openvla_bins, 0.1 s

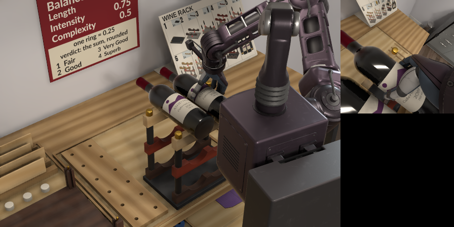R 95 -54 1580, -44 80 42, 65 -5 76, 70, tips 13 -2 104, 17 81 105, 3 80 105, -11 79 103, -22 77 91. Base. Camera 1209, -1 -79 -61

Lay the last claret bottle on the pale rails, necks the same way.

128 128 128 128 128 128 246 128 125 127 128 131 128 128 132 128 128 130 128 128 131 127 128 128 128
